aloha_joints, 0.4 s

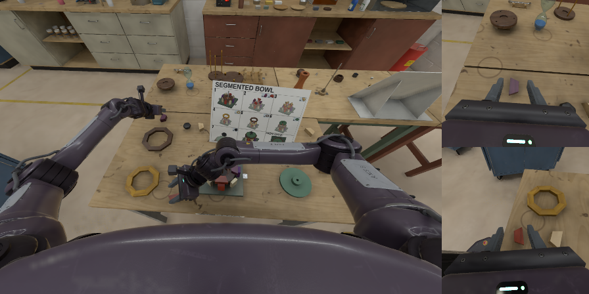R joints 62 19 -92 107 -43 -9 -122, 289 181 91, -18 70 -69, 97 24 0, 51. L joints 48 43 -48 65 -34 -24 -110, 740 340 87, 72 -5 -69, -7 -100 0, 51. Torso joints 744. Base. Head 0 56. Camera 127 2 643, 56 0 -83, 0 -100 0
[0.846, 0.758, -0.845, 1.128, -0.587, -0.414, -1.920, 0.46, 1.077, 0.328, -1.606, 1.870, -0.743, -0.163, -2.122, 0.46, 0.744, 0.000, 0.000, 0.000, 0.000, 0.977]

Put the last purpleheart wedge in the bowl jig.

[0.845, 0.758, -0.845, 1.128, -0.586, -0.414, -1.920, 0.46, 1.027, 0.290, -1.658, 1.768, -0.676, -0.160, -2.213, 0.46, 0.744, 0.000, 0.000, 0.000, -0.002, 0.977]
